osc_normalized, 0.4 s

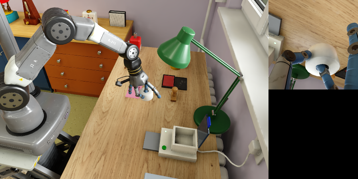R 458 257 131, 30 1 -95, 30 95 10, 14, tips 0 -13 123, 78 0 121, 0 14 123, -77 0 121. Camera 546 -418 751, -15 74 -66, 98 19 0

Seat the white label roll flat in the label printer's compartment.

[0.419, -0.541, 0.027, -0.032, -0.059, -0.188, 1.00, 0.000, 0.000, 0.000, -0.013, 0.000, 0.007, 0.000, 0.000, 0.000, 0.000, 0.000, 0.000]
